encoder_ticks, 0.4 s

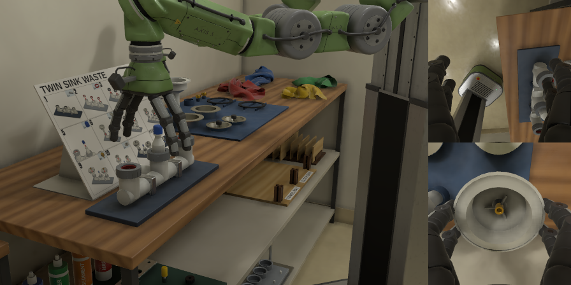R joints 43 43 19 44 131 133 40, 508 -597 133, 0 0 -100, 68 73 0, 105, tips 19 -62 148, 18 59 147, -18 59 147, -18 -61 147. L joints 7 50 27 32 126 140 -112, 680 268 212, 0 0 -100, 62 -78 0, 126, tips 18 74 147, 18 -74 147, -18 -74 147, -18 74 147. Torso joints 726. Base. Camera 828 1154 492, -28 -91 -31, -95 30 0
2540,2532,2267,2544,3537,3565,2508,105,19,-62,148,18,59,147,-18,59,147,-18,-61,147,2126,2612,2358,2415,3483,3642,769,126,18,74,147,18,-74,147,-18,-74,147,-18,74,147,726,0,0,2048

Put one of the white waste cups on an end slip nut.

2539,2533,2280,2541,3525,3584,2496,90,19,-47,150,18,34,148,-18,36,149,-18,-33,148,2127,2612,2358,2415,3483,3642,769,126,18,74,147,18,-74,147,-18,-74,147,-18,74,147,726,0,0,2048
